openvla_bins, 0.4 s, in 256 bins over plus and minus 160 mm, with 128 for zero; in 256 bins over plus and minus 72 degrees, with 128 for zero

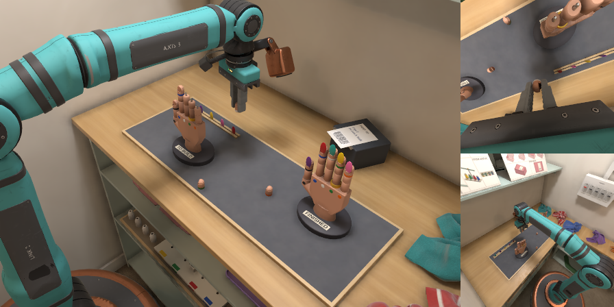R 21 -125 1020, 0 76 65, -56 -54 63, 17. Camera 1604, 0 -75 -66

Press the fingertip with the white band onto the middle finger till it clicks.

92 95 105 128 85 90 0
